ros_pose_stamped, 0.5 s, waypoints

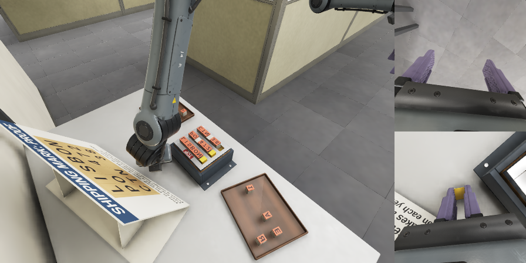R -41 -671 20, -27 34 -90, 78 62 0, 19. L 532 -57 217, 0 0 -100, 0 100 0, 94. Camera 257 -915 561, -34 57 -74, 87 50 -2
right_pose: {position: {x: -0.0412, y: -0.6707, z: 0.0197}, orientation: {x: -0.422, y: -0.878, z: -0.099, w: 0.202}}
right_gripper: {position: 0.0187}
left_pose: {position: {x: 0.5317, y: -0.0573, z: 0.2168}, orientation: {x: 0.000, y: 1.000, z: 0.000, w: 0.000}}
left_gripper: {position: 0.0940}

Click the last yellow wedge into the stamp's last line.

right_pose: {position: {x: -0.0443, y: -0.6675, z: 0.0405}, orientation: {x: -0.428, y: -0.903, z: 0.011, w: -0.026}}
right_gripper: {position: 0.0000}
left_pose: {position: {x: 0.5316, y: -0.0576, z: 0.2168}, orientation: {x: 0.000, y: 1.000, z: 0.000, w: 0.000}}
